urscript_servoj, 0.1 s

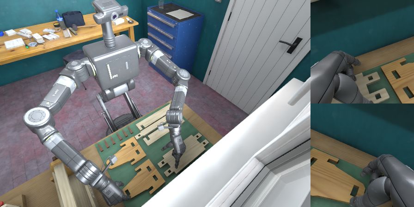R joints 89 50 -105 69 103 -32 19, 633 -303 76, -1 35 -94, 100 2 -1, 33, tips 15 13 127, 16 78 128, 6 44 70, -10 40 62, -21 40 56. L joints 76 15 -78 69 53 -51 68, 641 -39 106, 0 -43 -90, -100 0 0, 68, tips 15 10 124, 15 -103 125, 6 -44 74, -10 -41 66, -22 -39 60. Torso joints 285. Base. Camera 831 -284 880, -52 39 -75, 59 81 1
servoj([1.5601, 0.8691, -1.8404, 1.2113, 1.7942, -0.5524, 0.3393]) # right
rq_move(166) # right
set_thumb([0.015, 0.013, 0.127]) # right
set_index([0.016, 0.078, 0.128]) # right
set_middle([0.006, 0.044, 0.070]) # right
set_ring([-0.010, 0.040, 0.062]) # right
set_little([-0.021, 0.040, 0.056]) # right
servoj([1.3293, 0.2546, -1.3583, 1.1981, 0.9183, -0.8976, 1.1787]) # left
rq_move(74) # left
set_thumb([0.015, 0.010, 0.124]) # left
set_index([0.015, -0.103, 0.125]) # left
set_middle([0.006, -0.044, 0.074]) # left
set_ring([-0.010, -0.041, 0.066]) # left
set_little([-0.022, -0.039, 0.060]) # left
set_torso([0.285])
set_base([0.000, 0.000, 0.0000])

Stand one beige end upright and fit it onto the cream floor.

servoj([1.5135, 0.8538, -1.8288, 1.1833, 1.7954, -0.5198, 0.3193]) # right
rq_move(100) # right
set_thumb([0.015, -0.005, 0.125]) # right
set_index([0.015, 0.098, 0.126]) # right
set_middle([0.006, 0.044, 0.075]) # right
set_ring([-0.010, 0.040, 0.065]) # right
set_little([-0.021, 0.040, 0.058]) # right
servoj([1.2635, 0.1983, -1.3530, 1.0841, 0.8935, -0.7873, 1.1517]) # left
rq_move(75) # left
set_little([-0.021, -0.039, 0.060]) # left
